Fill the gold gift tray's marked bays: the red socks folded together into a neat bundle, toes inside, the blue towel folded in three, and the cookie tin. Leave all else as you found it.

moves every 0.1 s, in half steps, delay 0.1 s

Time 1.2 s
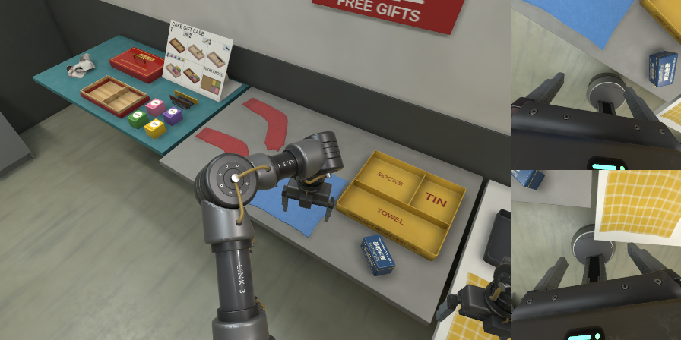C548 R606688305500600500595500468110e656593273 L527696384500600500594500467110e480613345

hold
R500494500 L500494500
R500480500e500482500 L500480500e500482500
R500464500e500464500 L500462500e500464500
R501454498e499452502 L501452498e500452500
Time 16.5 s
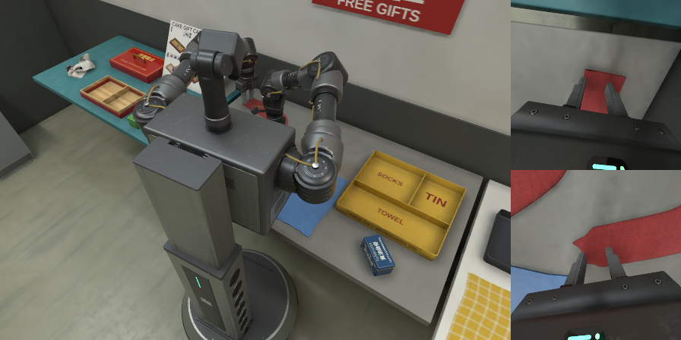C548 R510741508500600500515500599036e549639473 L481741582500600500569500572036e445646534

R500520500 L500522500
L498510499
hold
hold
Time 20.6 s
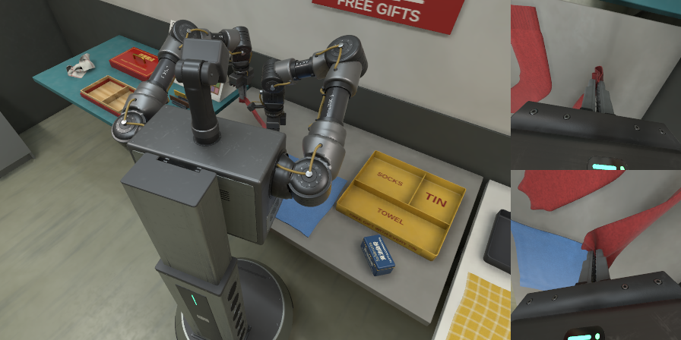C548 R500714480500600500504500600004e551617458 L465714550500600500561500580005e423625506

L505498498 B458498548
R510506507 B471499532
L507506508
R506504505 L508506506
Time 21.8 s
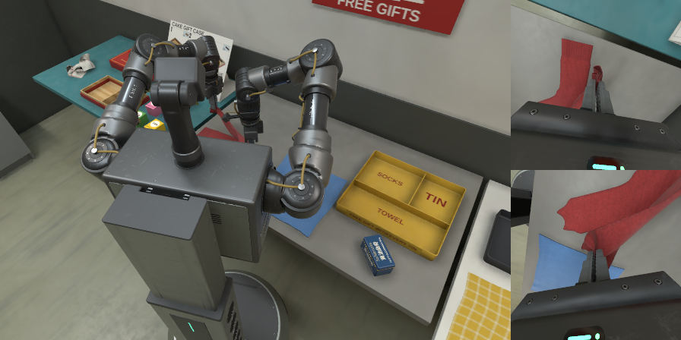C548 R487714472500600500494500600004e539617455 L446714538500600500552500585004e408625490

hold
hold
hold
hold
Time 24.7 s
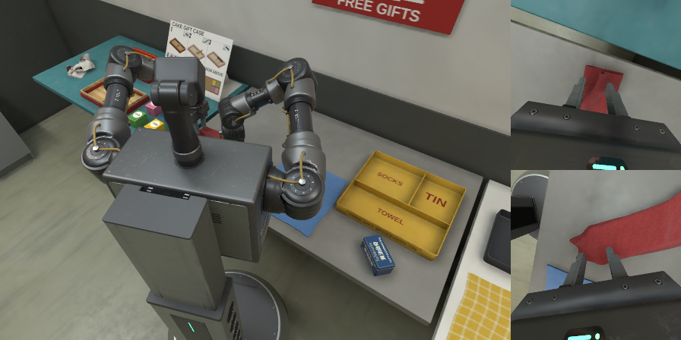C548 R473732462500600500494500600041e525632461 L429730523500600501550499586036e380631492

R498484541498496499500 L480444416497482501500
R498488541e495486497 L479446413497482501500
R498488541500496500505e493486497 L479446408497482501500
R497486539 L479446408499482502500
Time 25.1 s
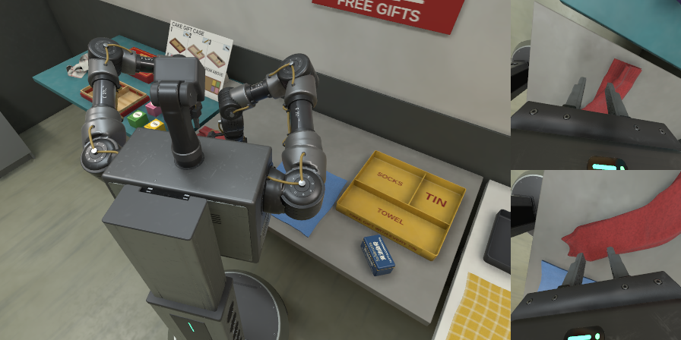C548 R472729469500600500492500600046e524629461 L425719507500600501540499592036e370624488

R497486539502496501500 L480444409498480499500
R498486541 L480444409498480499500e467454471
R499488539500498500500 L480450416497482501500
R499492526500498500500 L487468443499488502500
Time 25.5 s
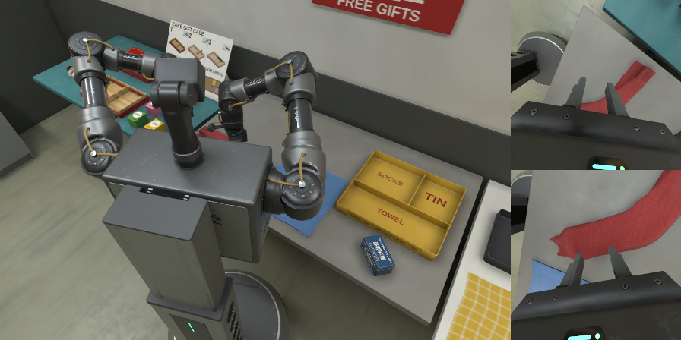C548 R472726477500600500490500599046e523628460 L421709489501600501528499596036e363616483

R499496511500498500503 L495486473
R501500503
L502500501
hold
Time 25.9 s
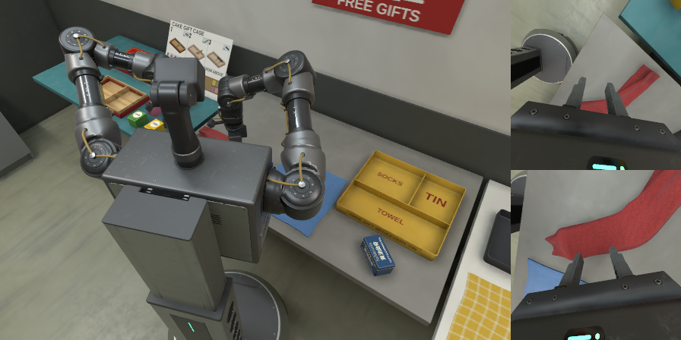C548 R471725480500600500489500599049e523627460 L420706484500600501524499597036e363614482

hold
hold
R497530496
R495558496
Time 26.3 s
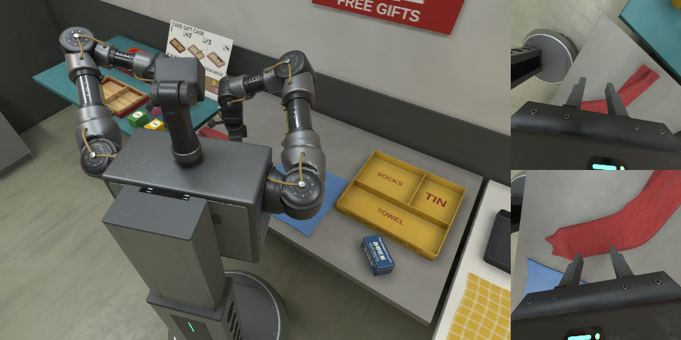C548 R472726480500600500489500599049e522628461 L420706484500600501524499597036e363614482

R494578495
R495572497
R496558498
R498538499502500501460
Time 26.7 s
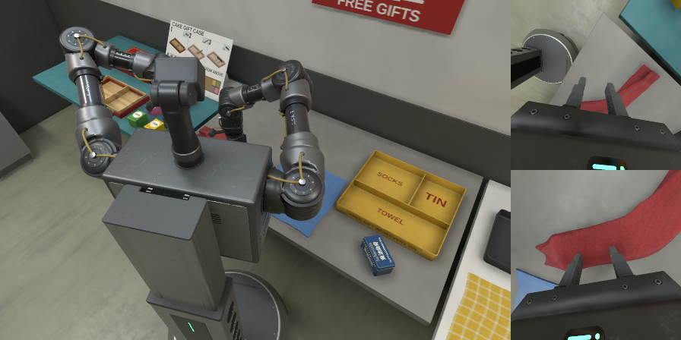C548 R470740479500600500489500599049e520639463 L420706484500600501524500597036e363614482

R500520504502500501460
R499510506500500500490
R500512509500500500490e491502500
R500512504500500500490
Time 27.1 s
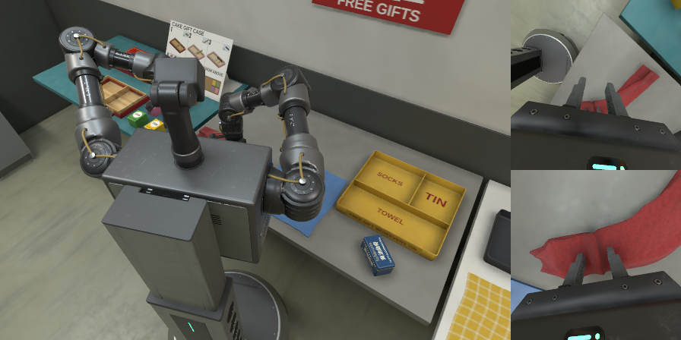C548 R470742480500600500489500599038e519640463 L420705483500600501524499597036e363614482

R501512503500500500490
R501512498500500500490
R501512498500500500490
R501512498498500499490
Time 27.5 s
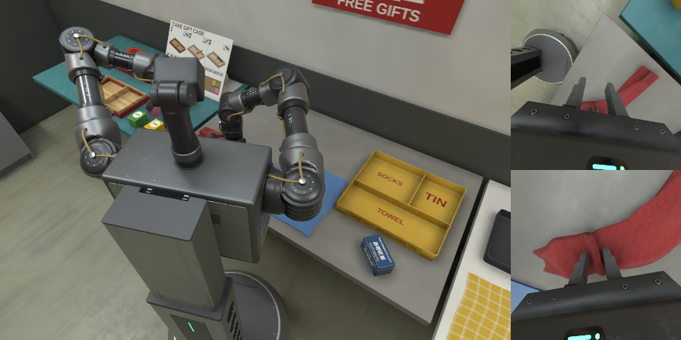C548 R470742480500600501489499599024e519640463 L420706483500600501524499597036e363614482

R502512501498500499491
R503512499500500500491
R503512499500500500492
hold
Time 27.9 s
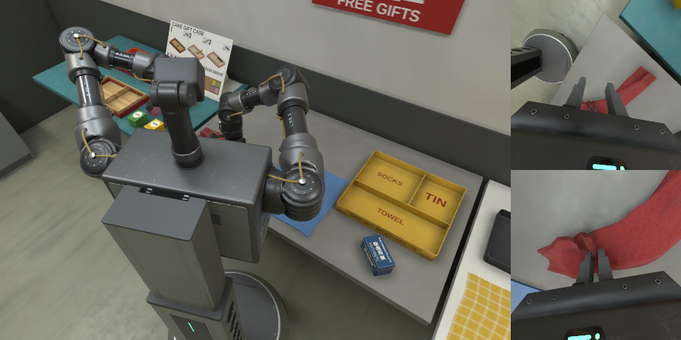C548 R470742480500600501489499599009e519640463 L420706483500600501524499597036e363614482

hold
hold
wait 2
R501466498
R502422496
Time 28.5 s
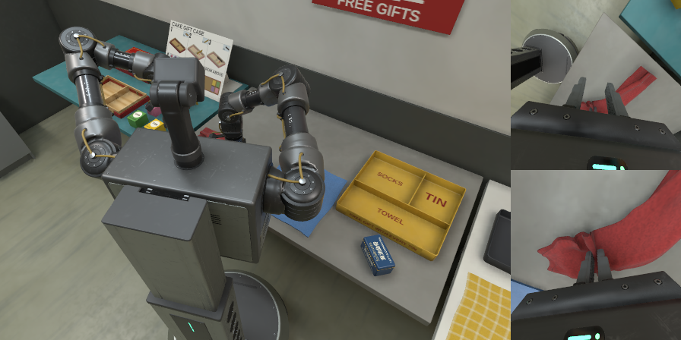C548 R470741480500600500489500599007e519639463 L420706484500600501524499597036e363614482

R501386498
R502380496
R500380496e507414475
R500382496e507412470
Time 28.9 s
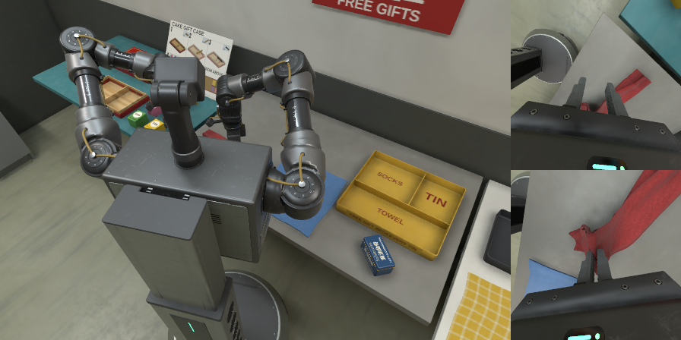C548 R470718479500600501489499599007e522623459 L420706484500600501524499597036e363614482

R504386497e506418468
R507388499e512424466
R519398498
R531406499500498500500
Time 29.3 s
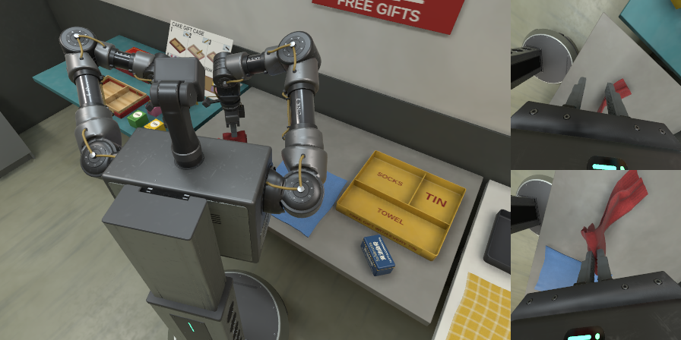C548 R472696479500600501489499599007e525607452 L420706484500600500524500597036e363614482

R548422500502490496500
R563434503505480494500
R580446504509474491500
R593458504509470491500
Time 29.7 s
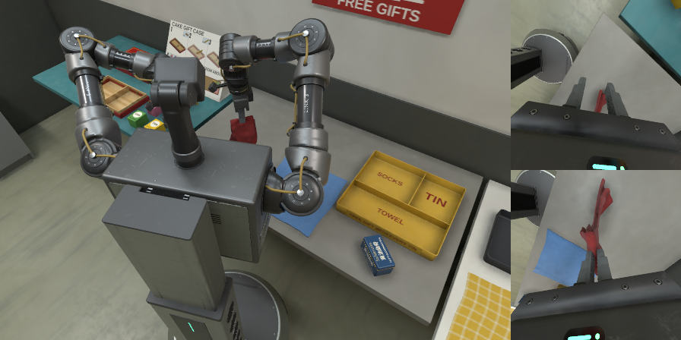C548 R483682480503600504478497597007e533598445 L420706484500600500524500597036e363614482

R606468505509466491500e567464456
R614474507510466489500
R617478508510466489500
R618478507510466489500
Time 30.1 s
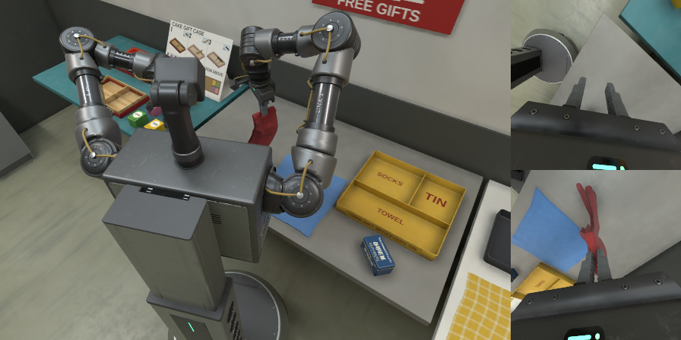C548 R505677481508599512456493589007e547592436 L420706484500600501524500597036e363614482

R618478507510468489500
R618478507510468489500e577488443
R617478508510466489500e574492440
R616478506510466489500e575498438
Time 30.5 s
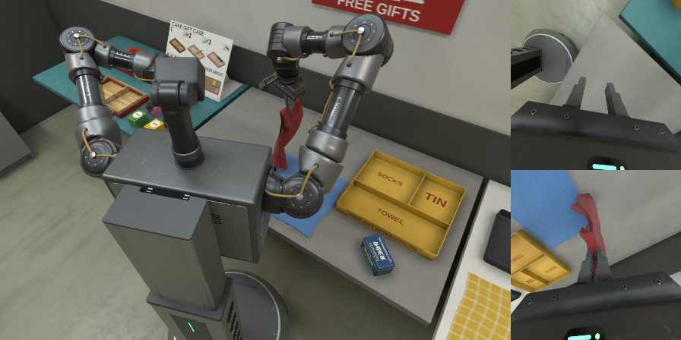C548 R528673483511597521436491577007e563590426 L420706484500600501524500597036e363614482

R616478506510466489500e575506438
R617476508511466490500e574508435
R617478508511466490500
R616478508510468489500
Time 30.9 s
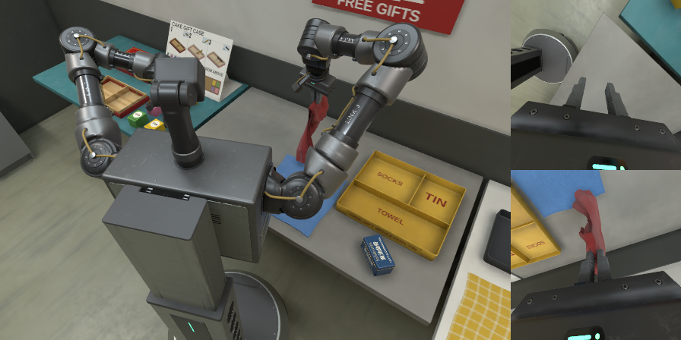C548 R551668484511595530420490559007e578592414 L420706484500600501524500597036e363614482

R616478506510468489500
R614476507510466489500
R616476508511466490500
R616478508511466490500
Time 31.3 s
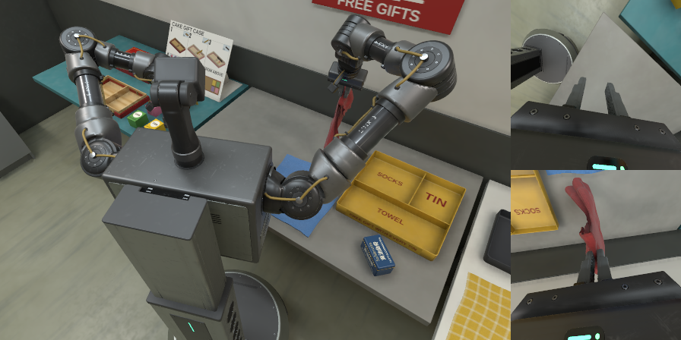C548 R573664486509592539408493539007e590597402 L420706484500600501524500597036e363614482

R614478507511466490500
R614478507510466489500e540538461
R614478507510466489500e538544471
R605480507510470489500e530538479
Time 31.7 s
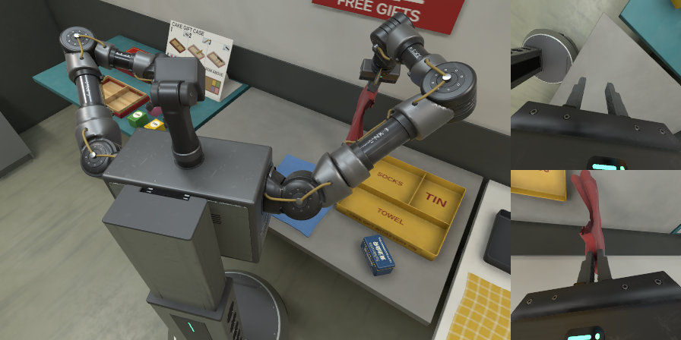C548 R596660487505588547401497517007e598605394 L420706484500600501524499597036e363614482

R571486504508480493500
hold
hold
hold
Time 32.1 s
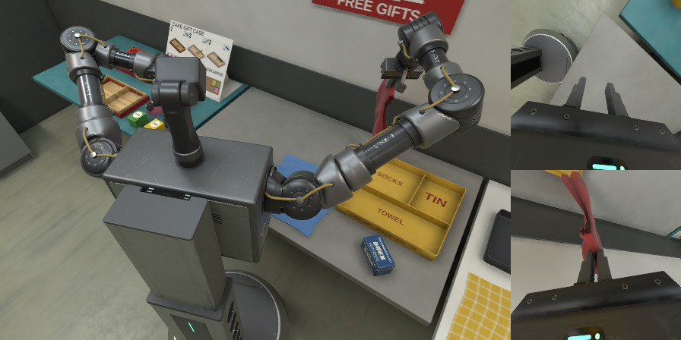C548 R605658488503587550400500508007e600607392 L420706484500600501524499597036e363614482

hold
hold
hold
hold
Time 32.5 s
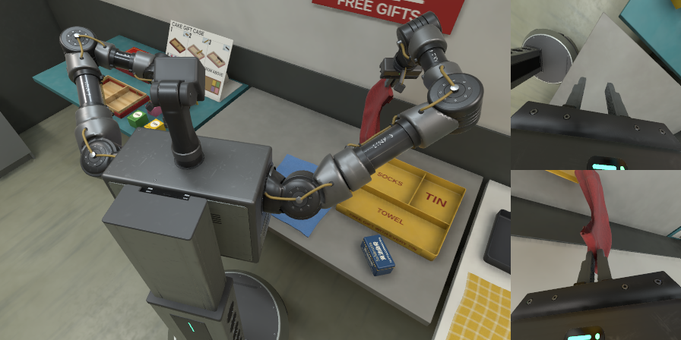C548 R605658488504586550400500508007e600607392 L420706484500600501524500597036e363614482

hold
B500500494
B500500480
R504500497 B500500462
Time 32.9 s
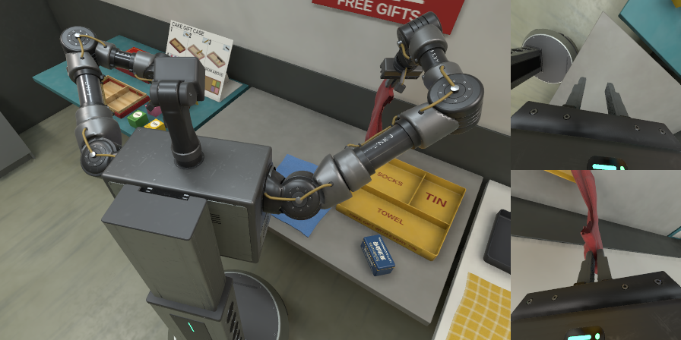C548 R607658485505587550401500510007e600607389 L422706485500600500526500596036e365614484

L505498498 B500500446
R507502494 L505498498 B500500438
R504500495 L503498499500502500500 B500500438
L500500500 B500500446
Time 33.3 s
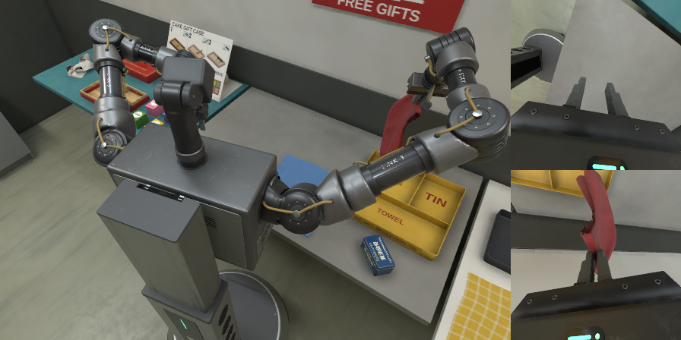C548 R626658456513586548404500526007e602607364 L443706488500600501542500591036e386614497

B500500460
R494498504 B499500479
L495500502
R495498506 L495500502500498500500
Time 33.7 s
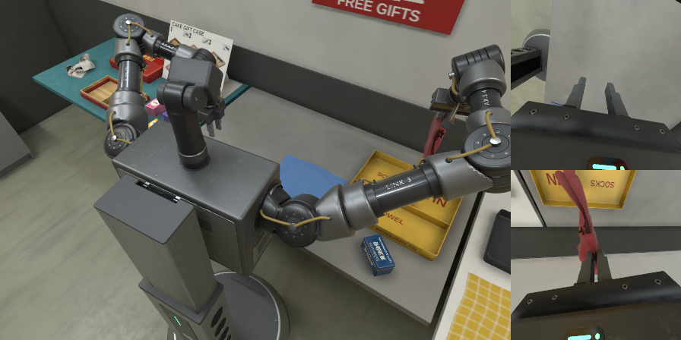C548 R632658443517586547406500534007e601607352 L452706488500600500550500587036e396614501

L496500500
hold
hold
hold
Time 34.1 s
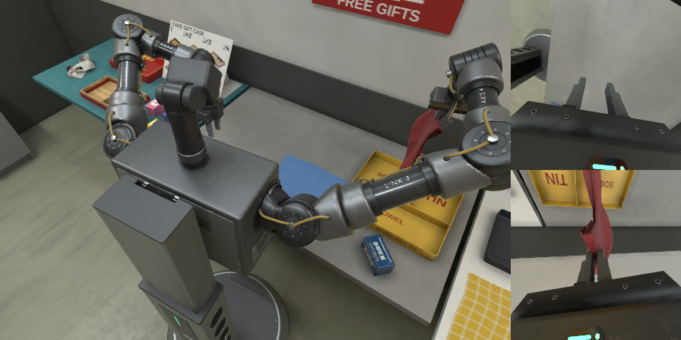C548 R631658444517586547406500534007e601607353 L451706488500600501549500587036e396614501

hold
hold
hold
hold
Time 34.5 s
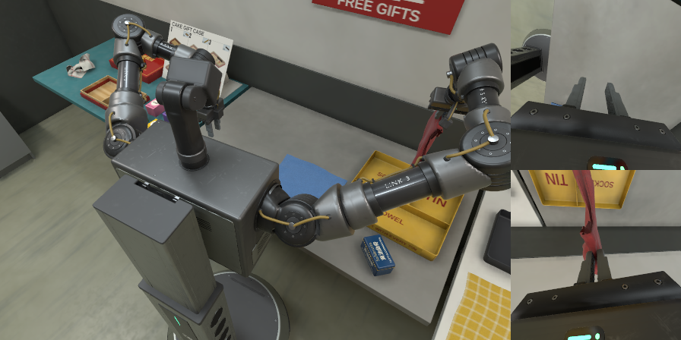C548 R631658444517586547406500534007e601607353 L451706488500600500549500587036e396614501

hold
hold
hold
R495536506
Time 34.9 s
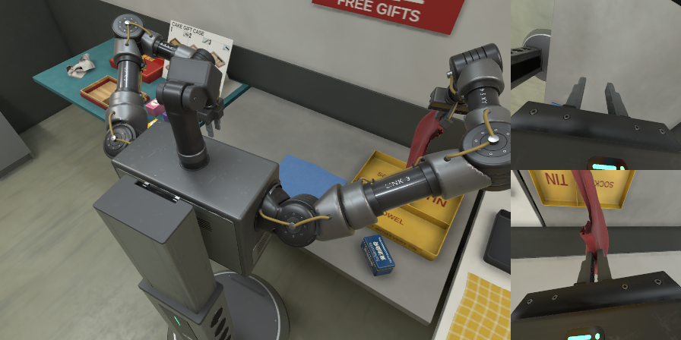C548 R631658444517586547406500534007e601607353 L451706488500600501549500587036e396614501

R490570513e522544504
R481592518e525554507
R473584520
R455576521
